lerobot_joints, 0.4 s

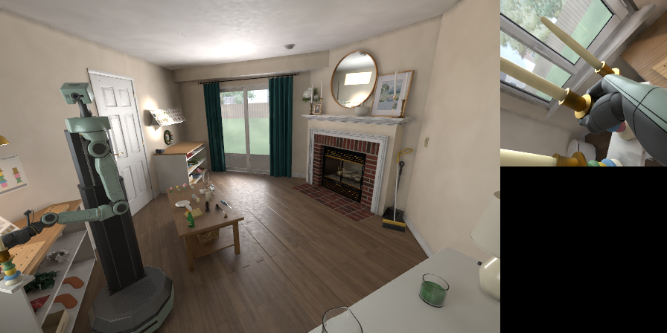R joints 85 -11 117 35 -34 63, 248 -516 263, 87 -48 -9, -49 -85 -22, 0, tips 18 51 146, 30 67 148, 7 66 148, -14 53 68. Torso joints 685. Base. Camera 1620 -189 853, -70 66 -29, 69 72 -4
{"j1.pos": 84.6, "j2.pos": -11.1, "j3.pos": 117.3, "j4.pos": 35.3, "j5.pos": -33.6, "j6.pos": 62.7, "grip.pos": 0, "thumb_x.pos": 17.9, "thumb_y.pos": 51.4, "thumb_z.pos": 146.1, "index_x.pos": 29.6, "index_y.pos": 66.9, "index_z.pos": 148.3, "middle_x.pos": 7.4, "middle_y.pos": 66.4, "middle_z.pos": 147.7, "ring_x.pos": -13.9, "ring_y.pos": 52.5, "ring_z.pos": 68.2, "t1.pos": 684.5, "forward.pos": 0.0, "left.pos": 0.0, "turn_left.pos": 0.0}

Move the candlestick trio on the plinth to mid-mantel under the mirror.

{"j1.pos": 84.7, "j2.pos": -11.1, "j3.pos": 118.4, "j4.pos": 34.1, "j5.pos": -34.8, "j6.pos": 63.5, "grip.pos": 0, "thumb_x.pos": 21.2, "thumb_y.pos": 65.2, "thumb_z.pos": 140.9, "index_x.pos": 28.7, "index_y.pos": 60.6, "index_z.pos": 145.6, "middle_x.pos": 7.1, "middle_y.pos": 60.3, "middle_z.pos": 144.9, "ring_x.pos": -14.2, "ring_y.pos": 51.8, "ring_z.pos": 66.8, "t1.pos": 685.2, "forward.pos": 8.5, "left.pos": 0.1, "turn_left.pos": 1.8}
